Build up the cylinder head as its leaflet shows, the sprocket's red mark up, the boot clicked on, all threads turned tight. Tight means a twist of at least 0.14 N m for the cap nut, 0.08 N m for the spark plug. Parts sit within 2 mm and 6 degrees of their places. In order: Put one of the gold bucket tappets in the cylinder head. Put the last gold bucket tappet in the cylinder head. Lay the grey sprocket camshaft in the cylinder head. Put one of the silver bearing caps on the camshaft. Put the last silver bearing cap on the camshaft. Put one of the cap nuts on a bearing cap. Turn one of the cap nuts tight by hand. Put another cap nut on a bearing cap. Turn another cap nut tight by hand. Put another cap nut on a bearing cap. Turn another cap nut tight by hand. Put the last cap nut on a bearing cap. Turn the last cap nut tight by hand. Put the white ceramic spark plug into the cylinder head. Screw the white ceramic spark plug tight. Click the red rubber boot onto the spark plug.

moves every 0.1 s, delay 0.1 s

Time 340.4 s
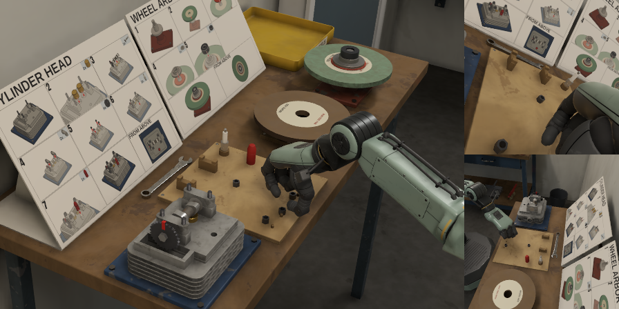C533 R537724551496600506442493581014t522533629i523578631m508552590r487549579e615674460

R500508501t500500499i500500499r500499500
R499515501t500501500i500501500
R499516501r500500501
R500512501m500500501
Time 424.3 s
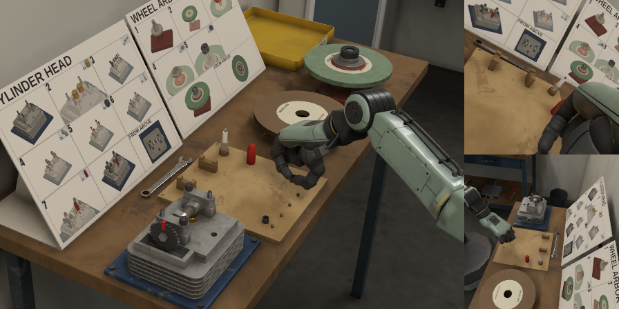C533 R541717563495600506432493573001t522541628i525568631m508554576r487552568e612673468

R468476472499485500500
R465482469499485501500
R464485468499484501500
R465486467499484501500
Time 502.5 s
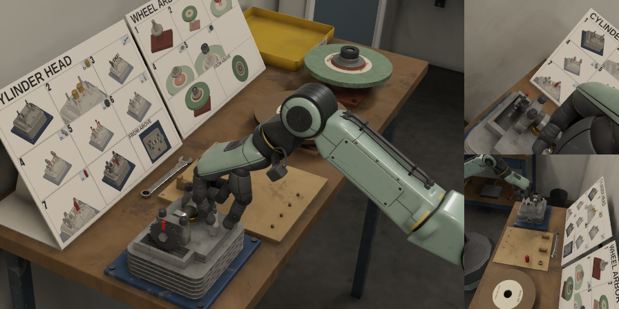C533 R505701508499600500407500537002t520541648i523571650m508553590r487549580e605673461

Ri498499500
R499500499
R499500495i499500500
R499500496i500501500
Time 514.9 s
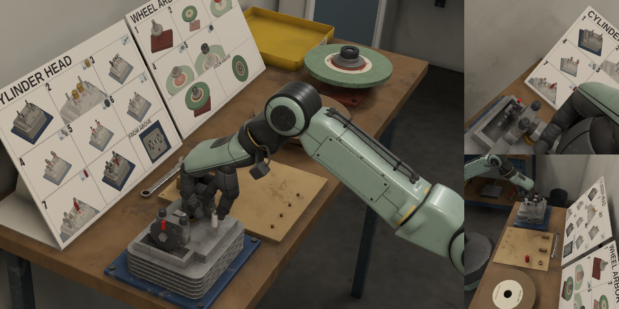C533 R502702510500600501408499539003t508540648i521572650m508553590r487549580e602672462

R511499508t504501500
R508501516t497500500i500497500
R506501520i499495500
R495501522t497499500i499494500
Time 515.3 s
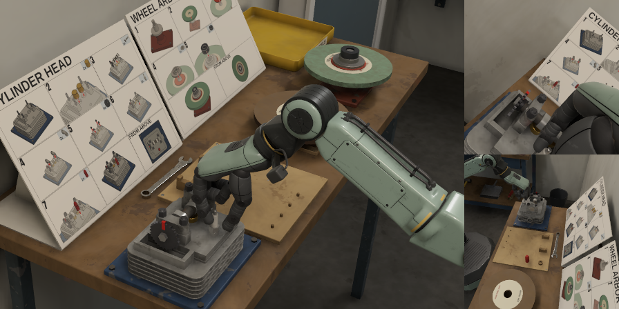C533 R506701508499600500408499538005t523541649i523576651m508553590r487549580e606673460

R484501521i499493499
R483499504i499497499
R489500488i499501500
R492500481i500502500
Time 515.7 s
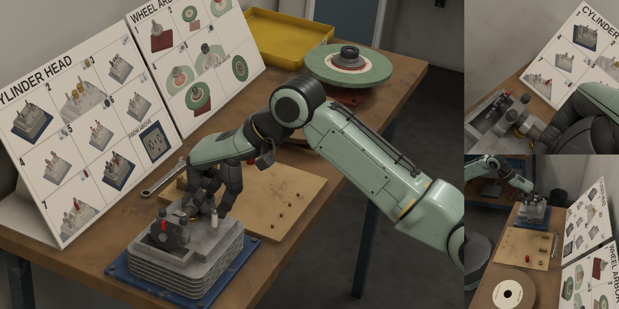C533 R502701516500600500408500539002t520540649i521570650m508553590r487549580e600672464

R496499482
R509500483t511502500
R521499484t516502501
R519498493t517501501
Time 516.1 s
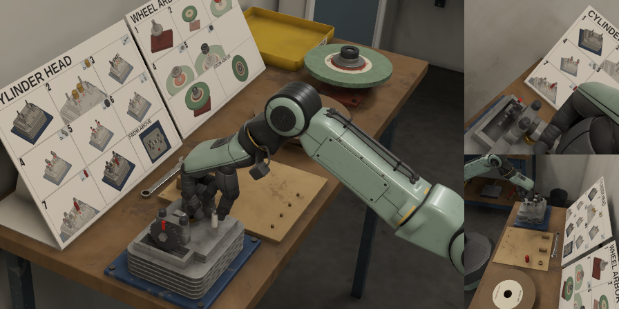C533 R502702510500600501408500539004t509540648i521572650m508553590r487549580e602673462

R511499507t503501500
R507501517t498500500i500497499
R507501519t495500500i499495498
R500501514i499495498
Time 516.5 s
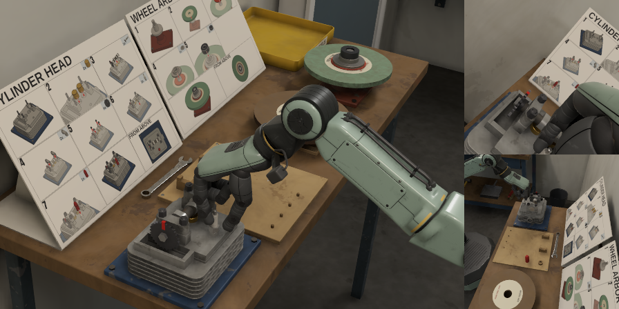C533 R506701508499600500408499538005t522541649i523576651m508553590r487549580e606673460

R493501509
R493500502i499493499
R495499498
R497500496i499501500
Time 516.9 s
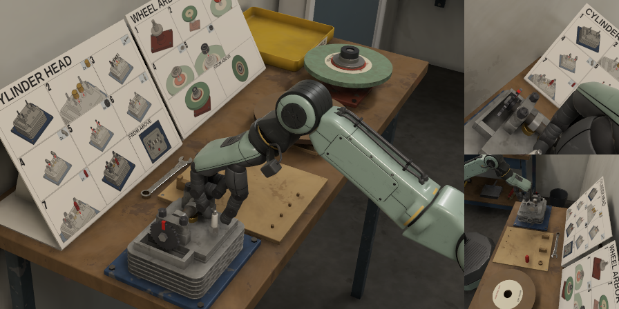C533 R504701512500600500408500540002t519540649i521570650m508553590r487549580e603673462

hold
R500500500
Ri500501501
R501500500501498501500t500497500i499504501
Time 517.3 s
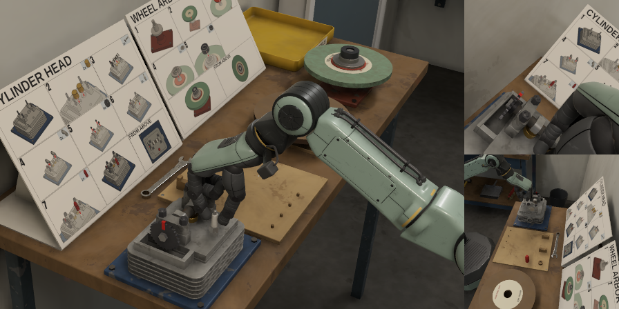C533 R504701511500600500408500540003t519540649i521571650m508553590r487549580e603673462

R501500499502495503500t500495500i499505500
R501500499503493505500
R501500500503492506500
R502500501502494505500i500501500
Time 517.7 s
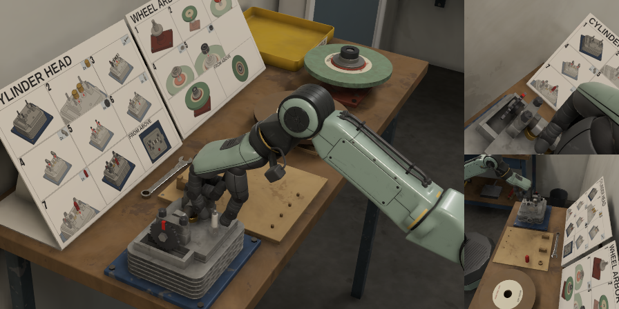C533 R503701511496600503406495533009t519536649i521576650m508553590r487549580e606673461

R501501500
R499503500
R499506499
R500507500
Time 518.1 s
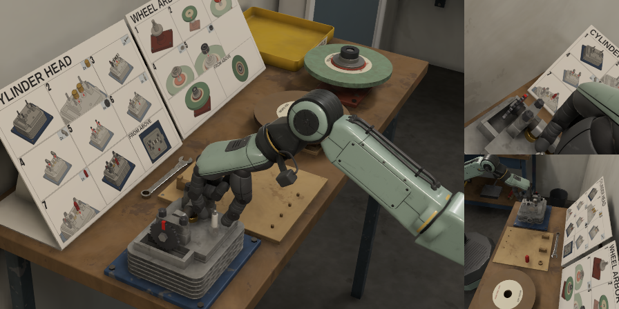C533 R504702511491599505405490528010t519536649i521576650m508553590r487549580e608674460

R501508500
R501508500
R500508500
R499505500
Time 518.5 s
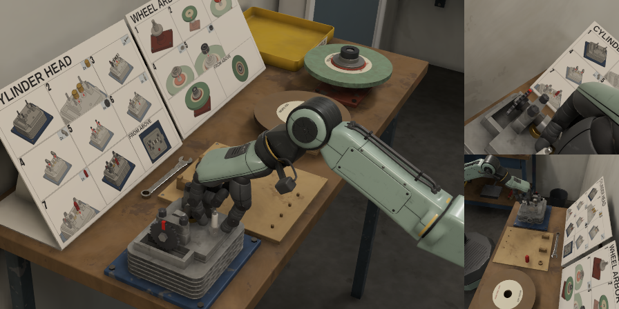C533 R504705511491599505405490528010t519536649i521576650m508553590r487549580e609674460

R500502500
hold
hold
hold
hold
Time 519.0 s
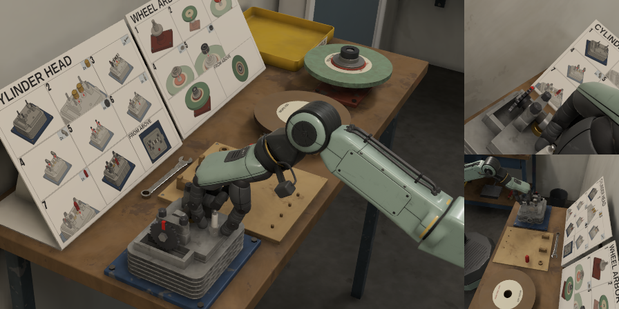C533 R504707511491599505405490528010t519536649i521576650m508553590r487549580e609674459

hold
R500500499
hold
R500500499
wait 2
Rt501503500i500499500
Rt500506500i500495500
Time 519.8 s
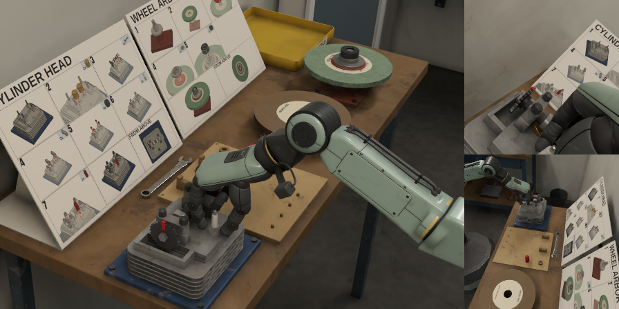C533 R504707511491599505405490528010t519536649i521576650m508553590r487549580e609674459

hold
Rt500505500i501495500
Rt500500499i500495500
Rt501507498i501494498r500500499
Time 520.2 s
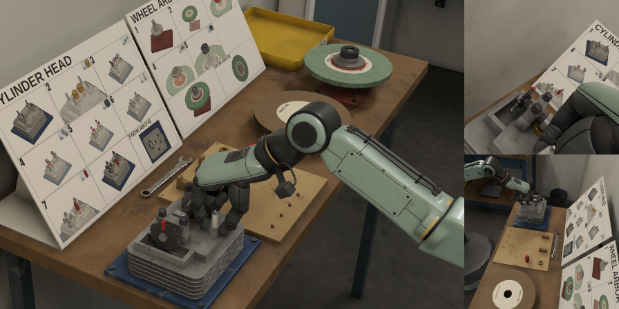C533 R504707511491599505405490528004t519540649i521572650m508553590r487549580e609674459

Rt502521493i503481493m500500497r500500497
Rt504534487i506471486m500499496r500500496
Rt504537484i506468484
Ri507467484m500500496r500500497
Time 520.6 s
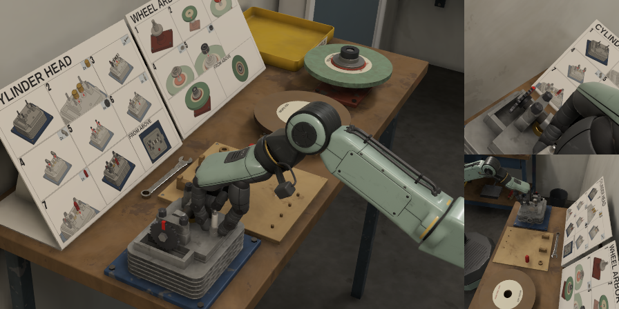C533 R504707511491599505405490528000t519541649i521570650m508552586r487549577e609674459

Rm500500496r500500497
Rm500500496r500500497
Rm500500496r500500497
Rt505536484m500500496r500501497
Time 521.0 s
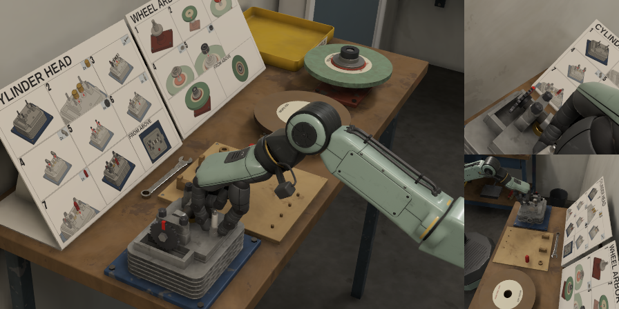C533 R504707511491599505405490528000t519542649i521570650m508552581r487549573e609674459

hold
Rm500500497r500501497
hold
Rm500501498r500501498
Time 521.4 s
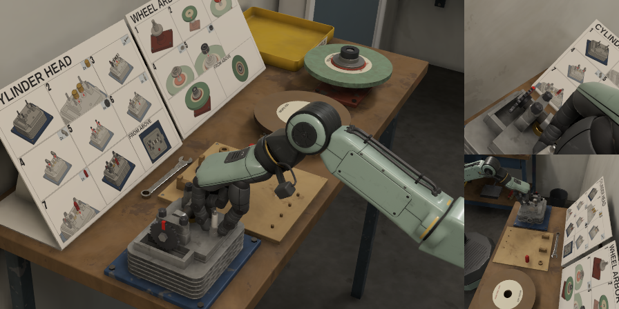C533 R504707511491599505405490528000t519542649i521570650m508552578r487550570e609674459

hold
R499500500500501500500m500501499r500502499
R499500500500505500500
R500500500499510501500
R500500500499514501500
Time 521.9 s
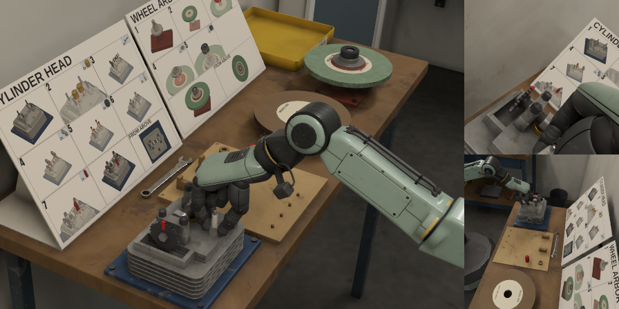C533 R504707511491600505406490532001t519542649i521570650m508554576r487552568e609674459

R500499501499515501500
R500499501499515501500
R500500501499515501500
R500500501499515500500
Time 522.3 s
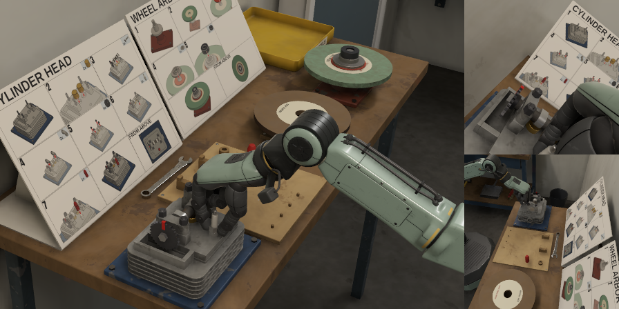C533 R504707510491599505415490552000t516542648i522569650m508554576r487552568e611674457

R501499502499515500500t511536484
R501499502499514501500
R501500502499512501500
R501499502499510500500t513536484
